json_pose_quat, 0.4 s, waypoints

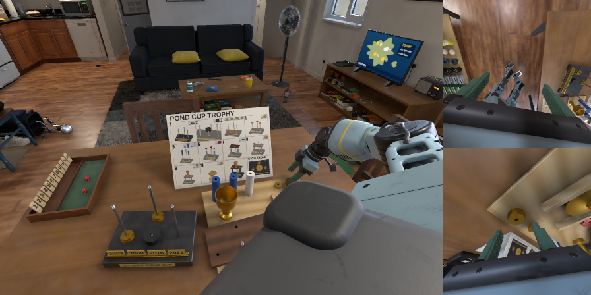R 360 -714 806, 38 22 -90, -50 87 0, 62. L 297 261 1200, 0 1 -100, 64 -77 -1, 110. Base. Head -46 37. Camera 122 -62 1416, 56 -57 -60, -72 -70 0
{"right": {"position": [0.360, -0.714, 0.806], "rotation": [0.218, -0.252, 0.941, 0.059], "gripper": 0.062}, "left": {"position": [0.297, 0.261, 1.200], "rotation": [0.005, -0.940, -0.341, -0.002], "gripper": 0.110}, "base": [0.000, 0.000, 0.000], "head": [-0.800, 0.641]}

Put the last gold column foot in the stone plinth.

{"right": {"position": [0.358, -0.712, 0.775]}, "left": {"position": [0.298, 0.261, 1.200]}}
